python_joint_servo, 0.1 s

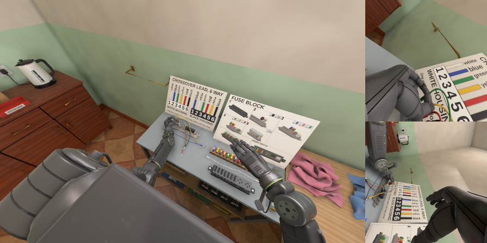R joints -10 25 -15 135 50 -41 -62, 417 -65 243, 73 27 -63, 11 86 50, 81, tips 13 -10 103, 18 89 104, 3 90 105, -11 90 102, -24 88 86. L joints 10 3 12 57 39 24 69, 589 364 63, 99 -15 9, -16 -96 22, 0, tips 15 -33 91, 16 -44 92, 6 -37 53, -9 -36 47, -18 -35 43. Torso joints 834. Base. Head 29 50. Camera 118 37 700, 56 31 -77, 48 -88 0
right.servo_j([-0.181, 0.438, -0.263, 2.362, 0.867, -0.722, -1.077])
right.gripper.move(0.081)
right.move_thumb(0.013, -0.010, 0.103)
right.move_index(0.018, 0.089, 0.104)
right.move_middle(0.003, 0.090, 0.105)
right.move_ring(-0.011, 0.090, 0.102)
right.move_little(-0.024, 0.088, 0.086)
left.servo_j([0.171, 0.059, 0.218, 0.993, 0.675, 0.413, 1.203])
left.gripper.move(0.000)
left.move_thumb(0.015, -0.033, 0.091)
left.move_index(0.016, -0.044, 0.092)
left.move_middle(0.006, -0.037, 0.053)
left.move_ring(-0.009, -0.036, 0.047)
left.move_little(-0.018, -0.035, 0.043)
torso.move(0.834)
base.move(0.000, 0.000, 0.000)
head.move(0.504, 0.873)

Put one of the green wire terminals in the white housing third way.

right.servo_j([-0.180, 0.437, -0.264, 2.362, 0.865, -0.724, -1.075])
left.servo_j([0.133, 0.146, 0.133, 1.027, 0.646, 0.350, 1.243])
left.move_thumb(0.016, -0.048, 0.082)
left.move_index(0.019, -0.030, 0.082)
left.move_middle(0.006, -0.037, 0.054)
left.move_ring(-0.009, -0.037, 0.047)
left.move_little(-0.019, -0.035, 0.042)
head.move(0.503, 0.873)
